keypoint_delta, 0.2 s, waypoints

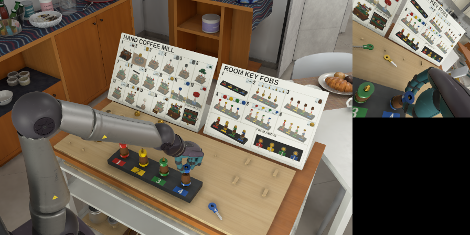R 23 841 816, 0 100 -1, 75 1 67, 19, tips 15 28 124, 24 61 126, 6 63 125, -10 42 56, -22 42 51. Base. Camera 1783, -1 61 79, 100 1 0

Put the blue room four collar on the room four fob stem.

R499504500511500509489500490t502521494i498488496m500490496r500500500l500500500 B500500500
